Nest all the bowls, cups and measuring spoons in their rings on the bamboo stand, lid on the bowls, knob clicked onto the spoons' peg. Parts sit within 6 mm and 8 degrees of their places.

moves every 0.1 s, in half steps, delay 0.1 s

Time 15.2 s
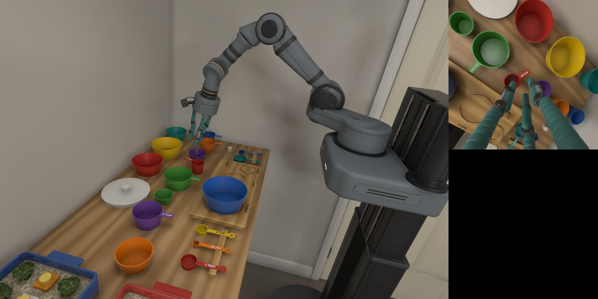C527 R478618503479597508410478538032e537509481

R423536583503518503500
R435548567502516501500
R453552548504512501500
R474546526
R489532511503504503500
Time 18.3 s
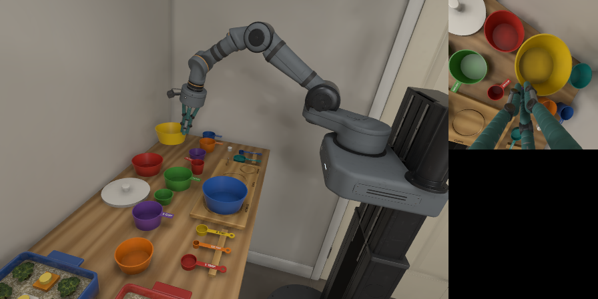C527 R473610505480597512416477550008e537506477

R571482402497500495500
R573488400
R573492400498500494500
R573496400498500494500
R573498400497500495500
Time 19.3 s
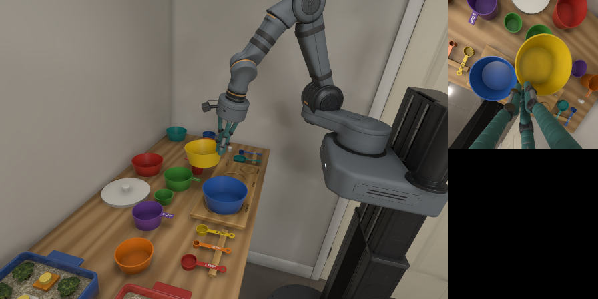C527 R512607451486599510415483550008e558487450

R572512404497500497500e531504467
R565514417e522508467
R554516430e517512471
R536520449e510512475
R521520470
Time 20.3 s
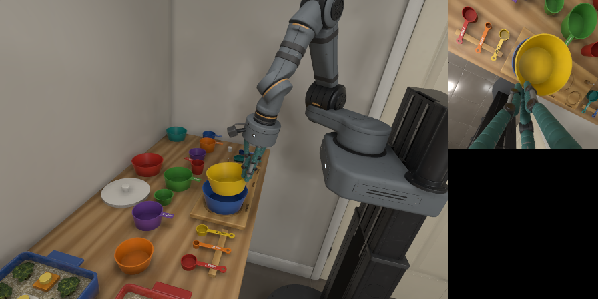C527 R530612426488599508415486551008e565490440

hold
hold
R500498500501500502500
hold
hold
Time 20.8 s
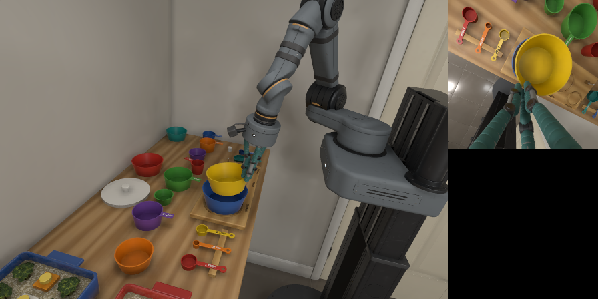C527 R530612426488599508415485551008e565490440

R498516499503500503500e502518493
R495532497503500505500e510538491
R499544496e514548492
R501548498e508550492
R500546500e502540493
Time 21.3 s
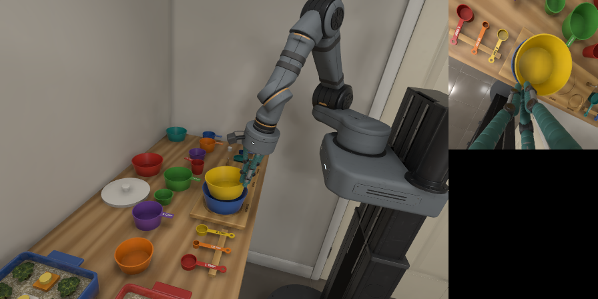C527 R529620426486598510415483550008e566500438

R498538501e500534494
R499528498e500524494
R502516499e503516497
R500506500
hold
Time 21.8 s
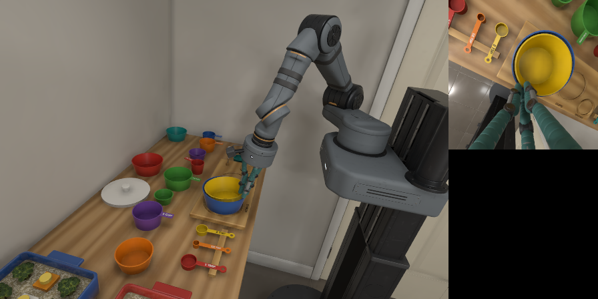C527 R529628426486599510415483550008e566506437

R500500500
hold
R502500499500500500514
R500494500
R500492500
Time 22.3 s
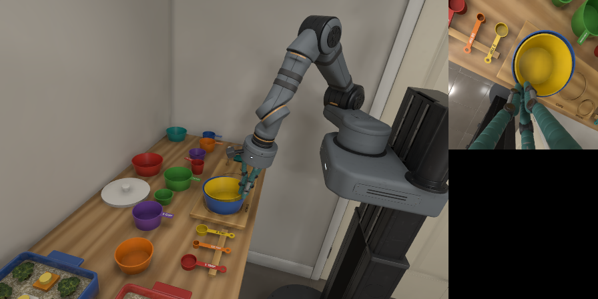C527 R529628426486599509415483550011e566506437

R500494500
hold
hold
hold
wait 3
R499480502
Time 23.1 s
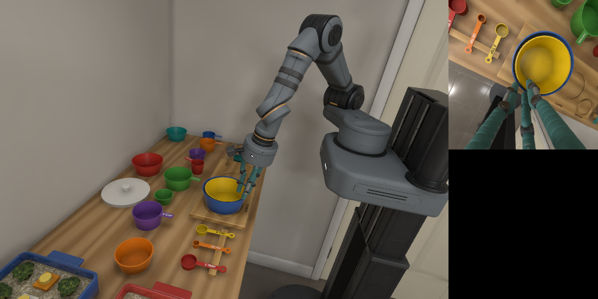C527 R529627426486599510415483550022e566505437

R493460506500500500510
R474452519500498500500
R450456538500496500500
R424466555501494502500
R406476566501494502500
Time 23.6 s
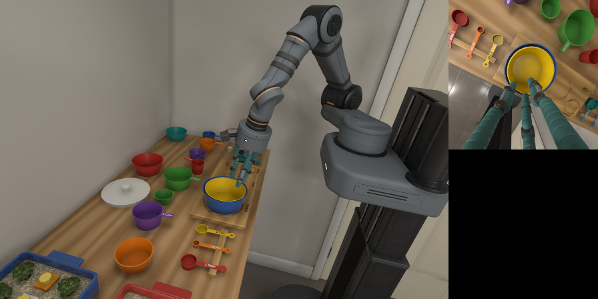C527 R519616434485598509414482548032e565499445

R399486572501492502500
R398492575501492504500
R398496575503492503500
R397500573503490505500
R395504573502490506500
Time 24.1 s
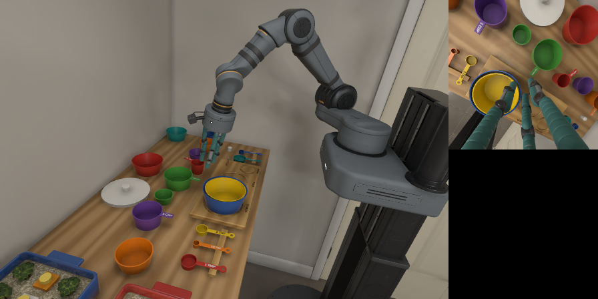C527 R492614454483598509411481541032e549504456

R396506575502490506500
R398512575502490506500
R397518573502492506500
R399530570503492505500
R404542567503492505500
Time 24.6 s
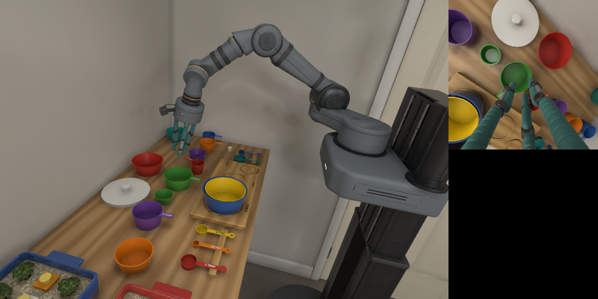C527 R464618474480598508408479534032e531518466

R423556553
R444564538501496504500
R468556519
R484540508
R494520502
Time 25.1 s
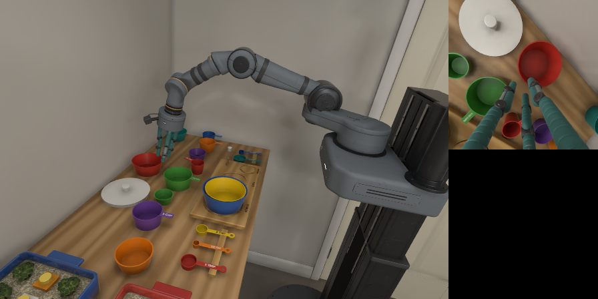C527 R451632483479597507407477531032e519534469

hold
hold
R499500498501498502500
R499502498
hold
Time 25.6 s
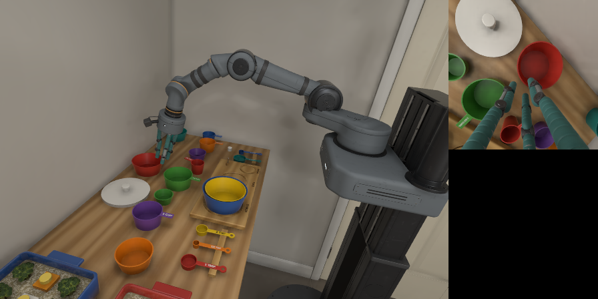C527 R451633483477597508408476530032e520534469

hold
hold
R497516503
R493530506e493530504
R493532506e493532504
R495524505500500500468e497522503
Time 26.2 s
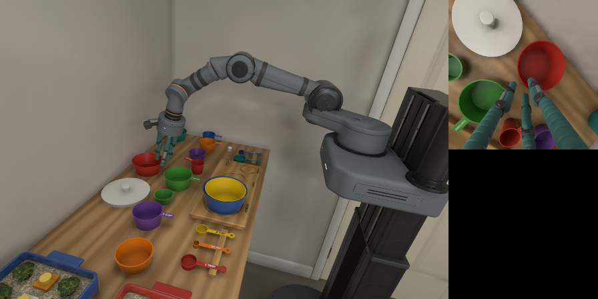C527 R450637484478597507408476530032e518539470

R496514501
R498506501
hold
hold
hold
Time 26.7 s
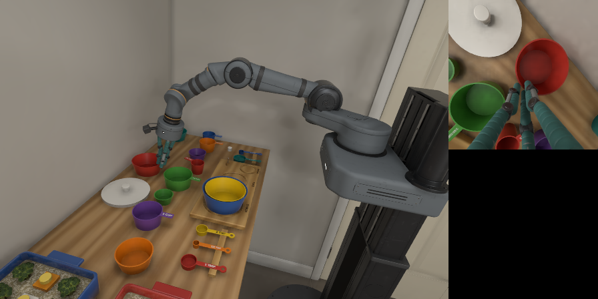C527 R450640484477597507408476530007e518541470

hold
hold
R499482498
R501458498
R505430497
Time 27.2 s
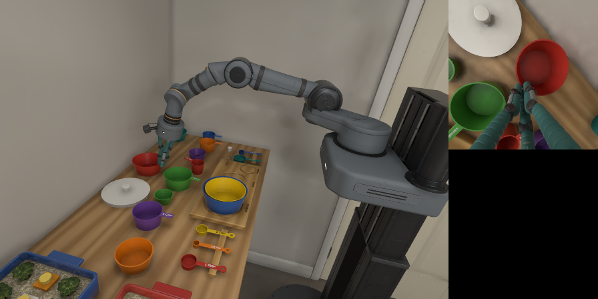C527 R449637484477597507408476530006e519538470

R516412490499500498500
R533406477
R552412463499500496500
R574430451498500494500
R588450443498500494500
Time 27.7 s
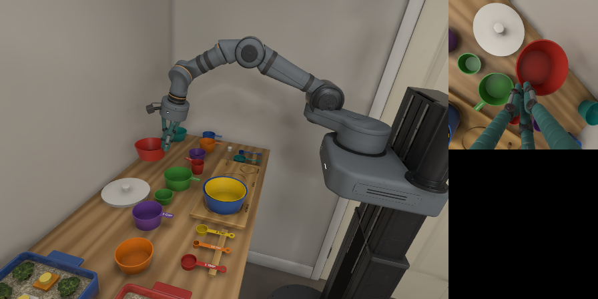C527 R458615478479597507407477530006e530517467

R595468438498500494500
R597480437498500494500e566452476
R599490435498500492500e562460475
R600494434498500492500e559464474
R599498435498500492500
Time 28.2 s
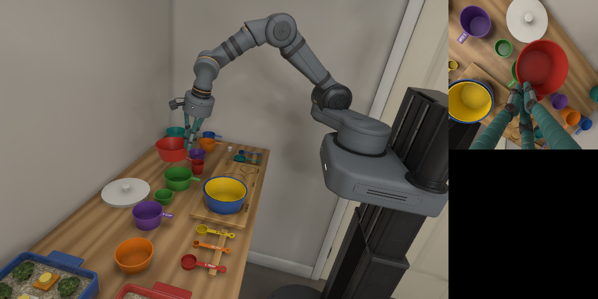C527 R484608461482598506406481530006e548503460

R601502436
R601504436498500494500
R601506436498500492500
R599510435
R595512438498500494500
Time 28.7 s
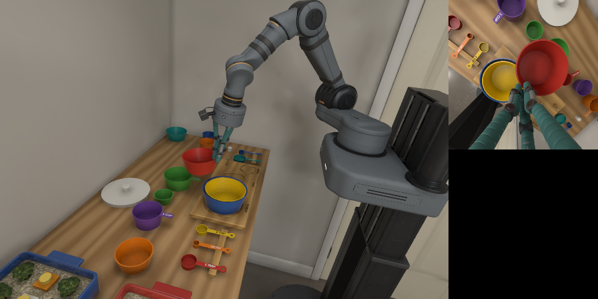C527 R510609443486599505406486530006e563495452

R585514445
R569518455
R546520469499500496500
R526518483
R511512493
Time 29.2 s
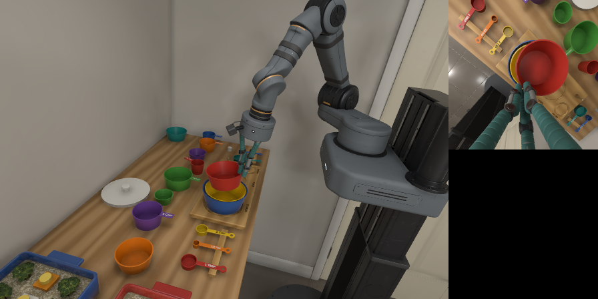C527 R528613431489599505405488530006e569494446

hold
hold
hold
hold
hold
hold
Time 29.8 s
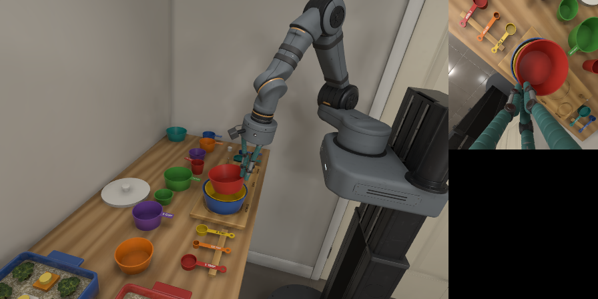C527 R529614431490599504405489530006e569495446

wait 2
R498514499501500504500
R498532499502500506500
R500542500
R500546500
R498540501
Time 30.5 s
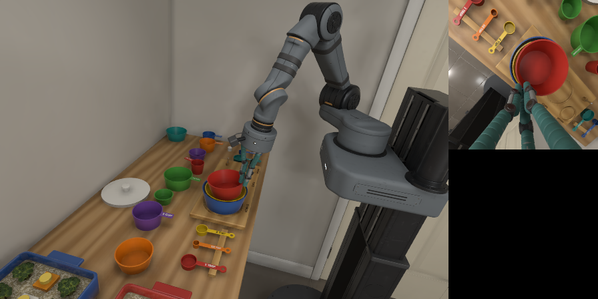C527 R529623431487599505406487530006e565500443

R500532500
R500522500
R500514500
R500506500
hold
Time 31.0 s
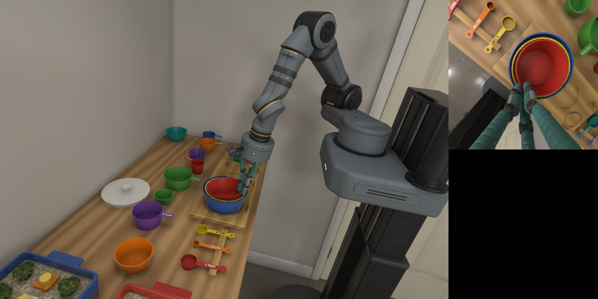C527 R529629430487599505406486530006e563504441

hold
R500496500500500500516
R500492500
hold
hold
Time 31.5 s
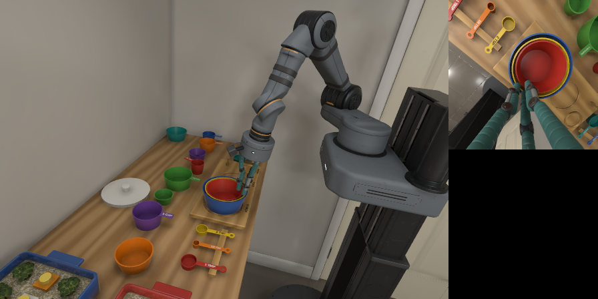C527 R529627430487599505406486530022e563503442

hold
R500500500
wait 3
R501482502
R498464509501502502510
R488456532501504502500
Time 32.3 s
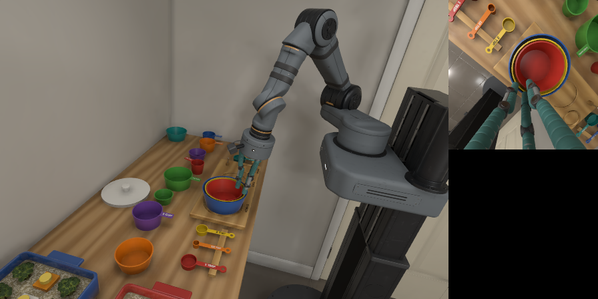C527 R528624431487599505406486530022e565500443

R474458559502504501500
R458468585503506503500
R450478600505508505500
R448484607506508507500
R446488609506508509500
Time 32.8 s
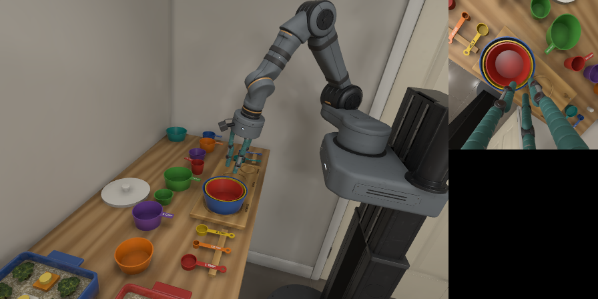C527 R518615454484598508408482535032e565496457

R446492609506510509500
R446494609508510508500
R444496610509510510500
R444498610507512511500
R445498612507512511500
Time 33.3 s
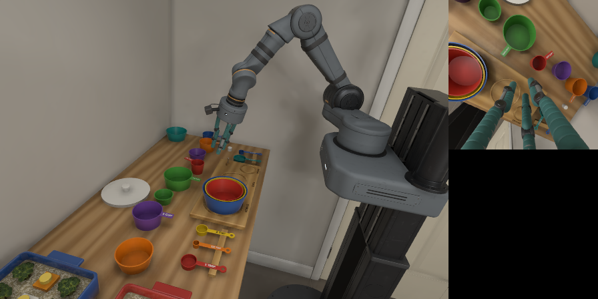C527 R503614484478596516414473543032e561500470

R445500612509512512500
R444502610509512512500
R444502608507510513500
R442504608507510513500
R442506610507510513500
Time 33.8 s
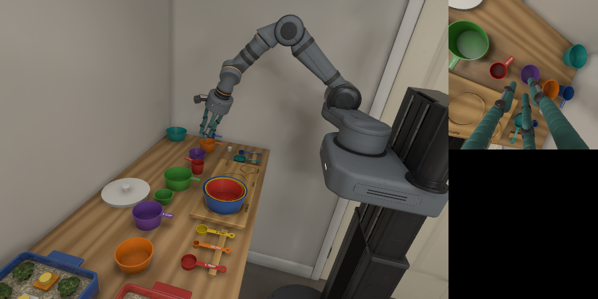C527 R489614514471593524422463549032e554508484

R442508610507510513500e478552549
R442512608506510513500e472556551
R444516608505510511500e463556549
R439522607505508511500e463568549
R438530603507508511500
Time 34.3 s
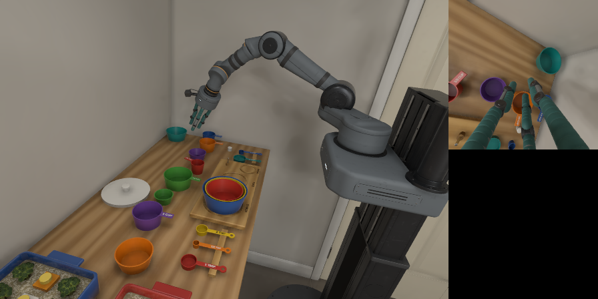C527 R474618544465589530430454555032e545523498

R445540597507508511500
R452550577504506509500
R461556556504504507500
R471548532
R484536517503502505500
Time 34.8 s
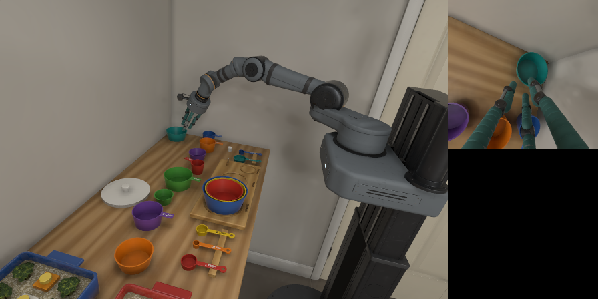C527 R464631563462586534435449557032e536545505

R493518506
R498506501
hold
hold
hold
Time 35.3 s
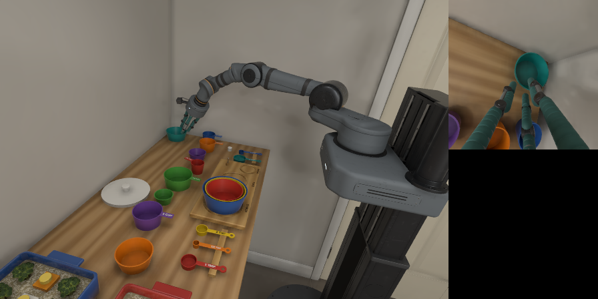C527 R463633564461585535436447556032e536547505

hold
hold
R502512501
R503526503
R498530507
R492526508
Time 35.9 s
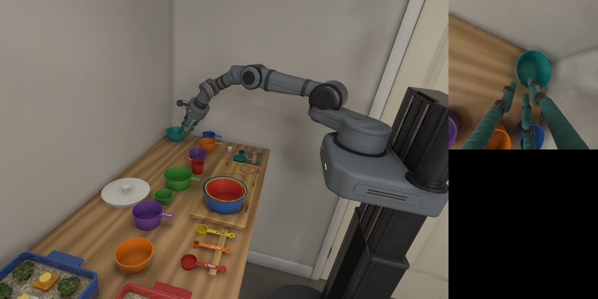C527 R463637564461585535436447557032e535551506

R491520506
R493514504500500500468
R497508503
R499504502
hold
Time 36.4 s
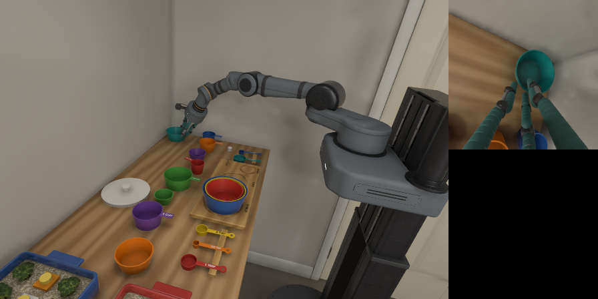C527 R462641565461585535436448557020e534557506

hold
R498500501
hold
hold
hold
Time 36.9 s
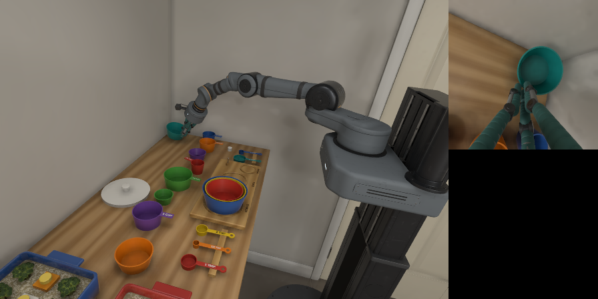C527 R461641565461585535436448557007e534557505

hold
hold
R500480500
R501458498
R506430490499500498500
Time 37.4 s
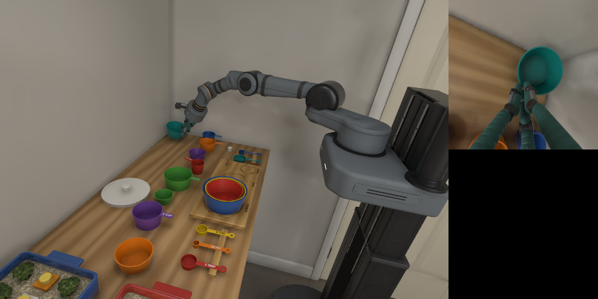C527 R461637565461585535436447556007e534553506

R511412479497500497500
R521410453495500495500
R533420429495500495500e530398473
R542436410494500493500
R548452400494500491500
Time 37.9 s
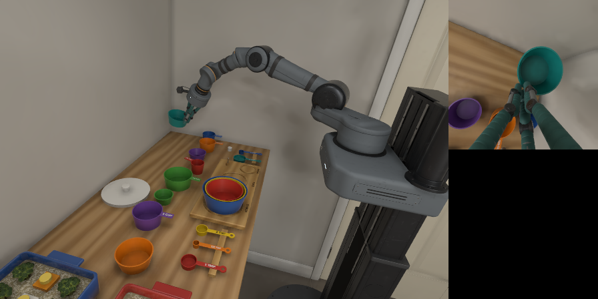C527 R468615551464587533435451558007e541527499

R549470394494500491500
R549480390494500491500
R549486390491500490500
R551488389491500490500
R551492389491500490500
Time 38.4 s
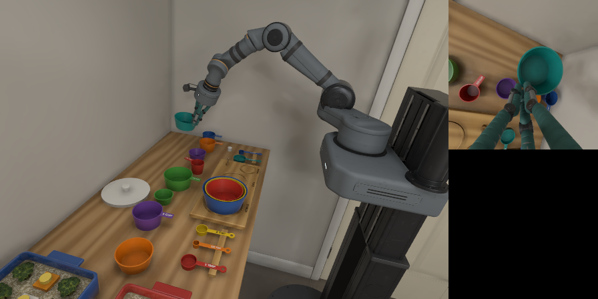C527 R481609522470591528432459560007e550509486

R551496389491500490500
R551498389491500490500
R551500389491500490500
R551502389493500489500
R551504389493500489500e525486452
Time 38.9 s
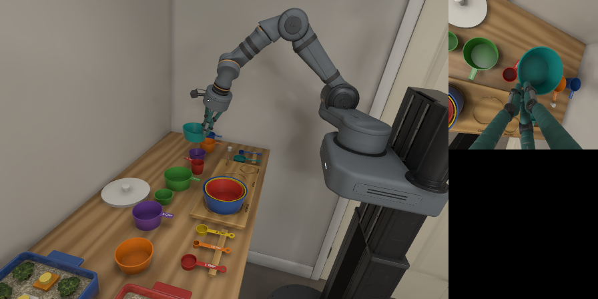C527 R494608492477595521429468563007e556500472

R551504389491500490500e521490455
R551504389492500492500e519486454
R551504389492500492500e510486452
R549506390494500491500
R549506390494500491500
